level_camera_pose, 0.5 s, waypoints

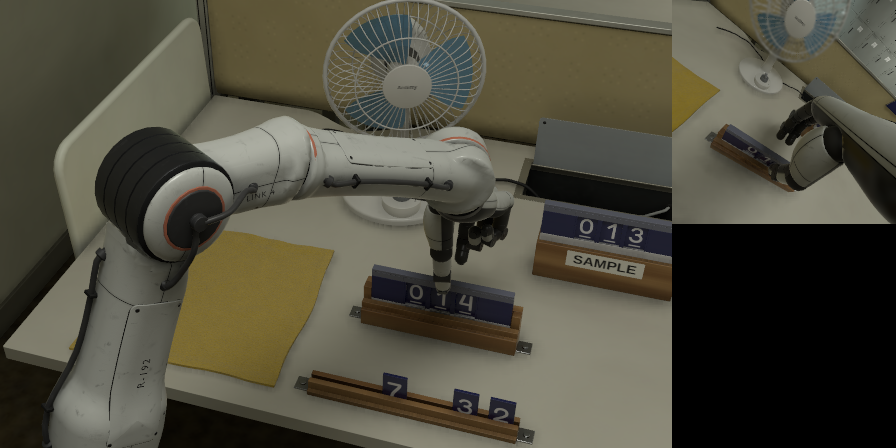R 158 918 1108, 0 100 -1, 30 0 96, 49, tips 21 31 177, 34 102 178, 9 102 178, -14 57 92, -31 56 84. Base. Camera 1046, 0 60 80, 100 1 0
R539729527500600499530500596049t500500500i500500500m500500500r500500500l500500500 B500500500

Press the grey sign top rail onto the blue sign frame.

R542717512500600499530501596072t500488500i500511500m500511500r500500502
